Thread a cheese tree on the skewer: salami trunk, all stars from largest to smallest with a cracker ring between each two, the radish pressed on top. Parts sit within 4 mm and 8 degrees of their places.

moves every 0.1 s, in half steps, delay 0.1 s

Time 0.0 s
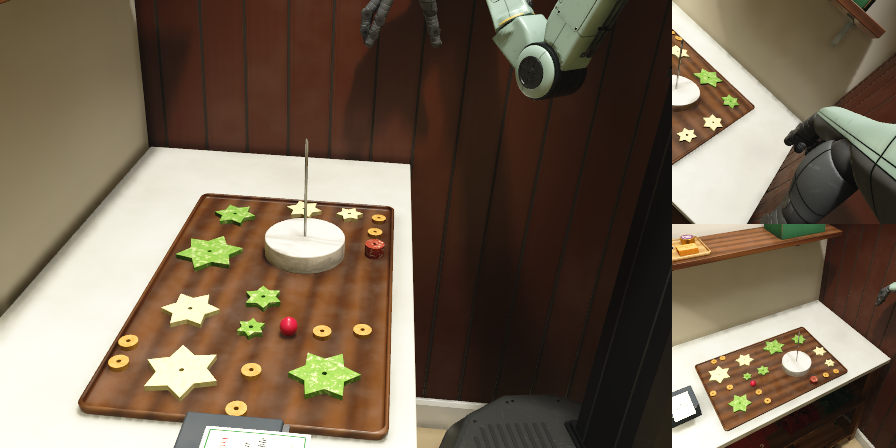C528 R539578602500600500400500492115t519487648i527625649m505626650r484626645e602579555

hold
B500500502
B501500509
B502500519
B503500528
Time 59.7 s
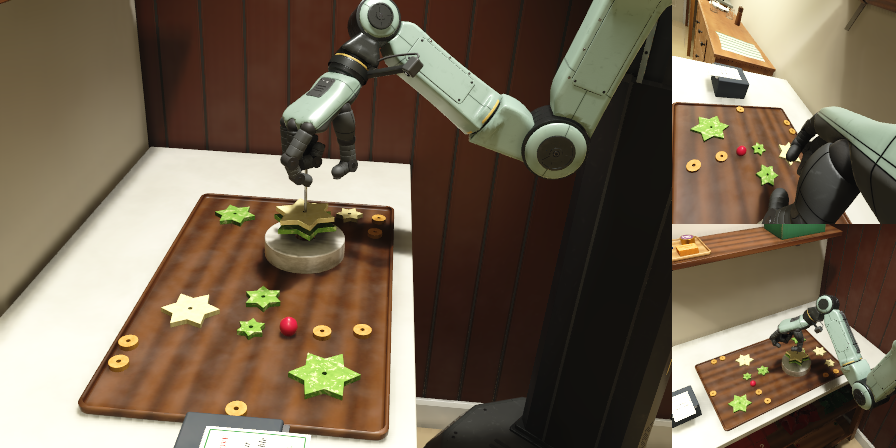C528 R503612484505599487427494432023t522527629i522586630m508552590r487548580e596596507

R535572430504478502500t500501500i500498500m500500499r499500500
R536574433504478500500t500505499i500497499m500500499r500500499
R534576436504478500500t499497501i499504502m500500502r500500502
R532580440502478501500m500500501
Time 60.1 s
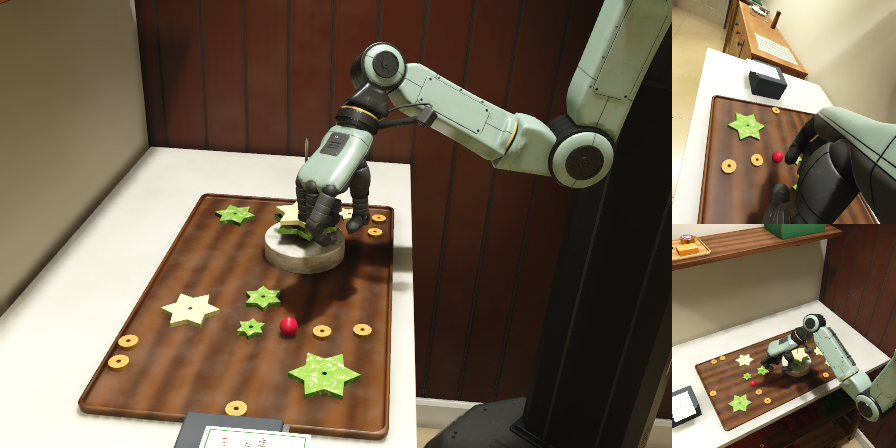C528 R510626471507599491438498421016t523531628i523581629m508552588r486548579e602598505

R531582444502478501500r500500501
R525574452502480501500i500501500
R519562460502484501500
R511540474501488503500
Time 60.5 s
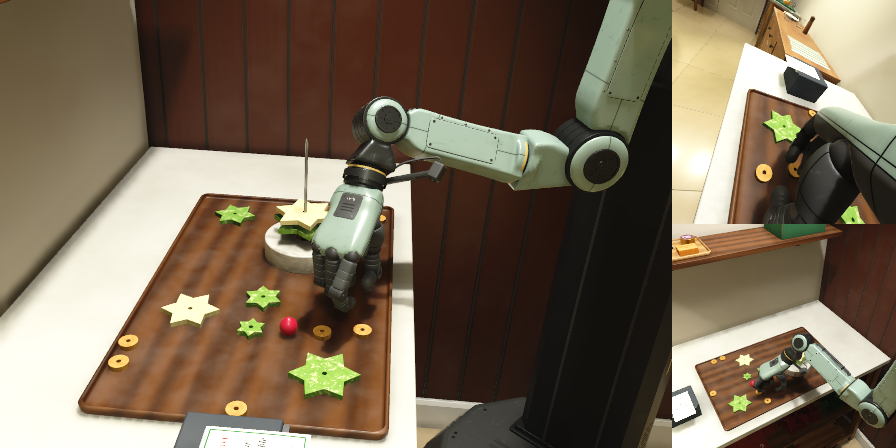C528 R517643459508600495452500412020t522528629i523584631m508552589r486548580e606598503

R506522487499494502500
hold
hold
hold
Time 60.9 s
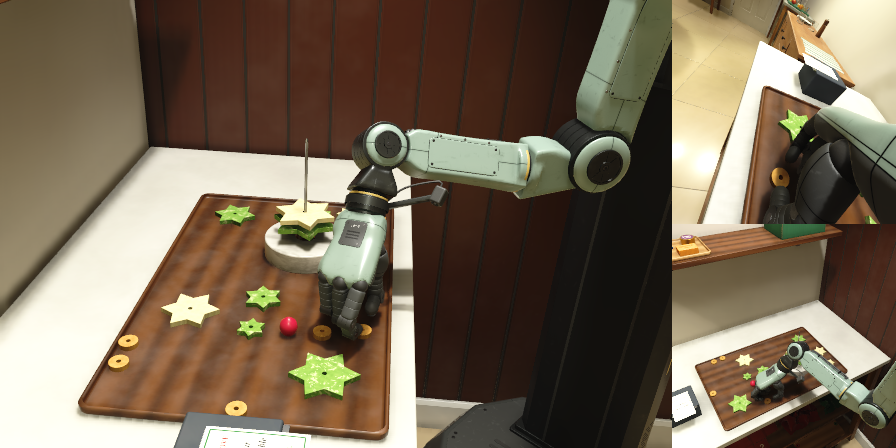C528 R518649455508600496457500410020t522528629i523584630m508552589r486548580e606598503

hold
R497512497
R495522496
R496522498
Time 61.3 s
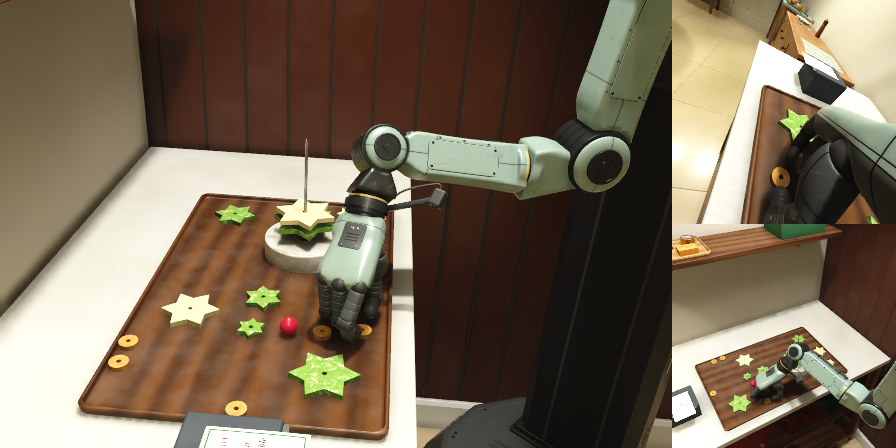C528 R518651455508600496457500410020t522528629i523584630m508552589r486548580e606598503

R500516500
R500510500
hold
R502502501
